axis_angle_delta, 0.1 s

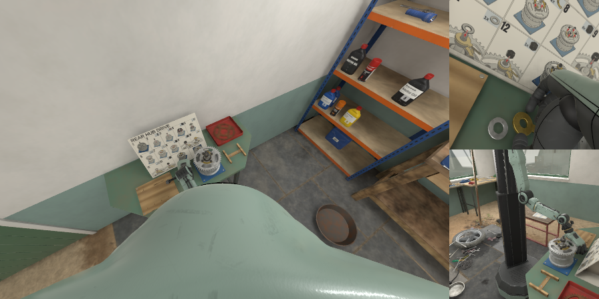R 546 241 0, 0 0 -100, 97 25 0, 25, tips 22 26 128, 22 87 131, 8 52 90, -13 49 79. Base. Head -3 58. Camera 99 -4 992, 53 -3 -85, -5 -100 0

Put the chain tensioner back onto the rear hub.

position: 0.0 0.0 0.0; gripper: 2.4; thumb: 0.0 0.1 0.0; index: 0.0 -0.2 0.0; middle: 0.0 0.0 0.0; ring: 0.0 0.0 0.0
base: 0.0 0.0 0.0
